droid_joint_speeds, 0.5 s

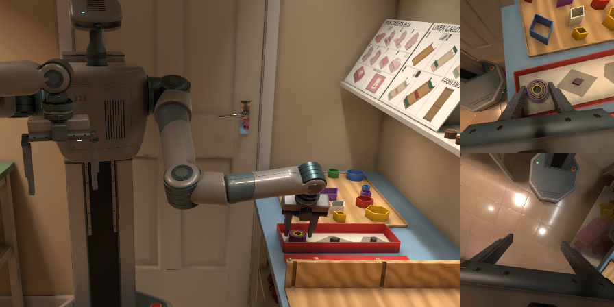R joints 105 33 -88 115 -74 94 -97, 510 -115 274, 0 0 -100, 0 100 0, 128. L joints 65 -12 77 93 84 93 80, 446 549 40, -47 17 -86, 33 94 0, 60. Torso joints 669. Base. Camera 1619 -95 694, -90 32 -30, 32 95 4

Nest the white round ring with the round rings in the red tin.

[0.00, 0.00, 0.00, 0.00, 0.00, 0.00, 0.00, 0.00, -0.01, 0.06, 0.03, 0.39, 0.10, -0.11, -0.59, 0.53, 0.000, 0.000, 0.000, 0.000]
